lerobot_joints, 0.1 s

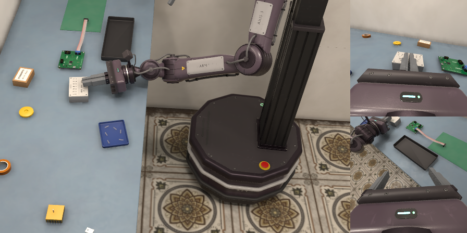R joints -4 11 -11 124 -68 -50 -137, 430 -4 132, 45 60 -66, 77 -63 -4, 110. L joints 4 38 -33 78 39 -10 -136, 616 404 48, 95 30 -11, 30 -95 0, 3. Torso joints 752. Camera 297 1601 1187, 1 -69 -72, -99 -9 7
{"right_j1.pos": -3.7, "right_j2.pos": 10.8, "right_j3.pos": -11.0, "right_j4.pos": 123.5, "right_j5.pos": -68.0, "right_j6.pos": -49.6, "right_j7.pos": -136.5, "right_grip.pos": 100, "left_j1.pos": 4.0, "left_j2.pos": 37.7, "left_j3.pos": -33.4, "left_j4.pos": 78.4, "left_j5.pos": 39.5, "left_j6.pos": -9.9, "left_j7.pos": -135.8, "left_grip.pos": 2, "t1.pos": 752.0}

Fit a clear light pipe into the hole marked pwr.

{"right_j1.pos": -3.7, "right_j2.pos": 10.8, "right_j3.pos": -11.0, "right_j4.pos": 123.5, "right_j5.pos": -68.0, "right_j6.pos": -49.6, "right_j7.pos": -136.5, "right_grip.pos": 100, "left_j1.pos": 4.1, "left_j2.pos": 37.4, "left_j3.pos": -33.5, "left_j4.pos": 78.1, "left_j5.pos": 39.5, "left_j6.pos": -9.7, "left_j7.pos": -135.8, "left_grip.pos": 0, "t1.pos": 751.9}
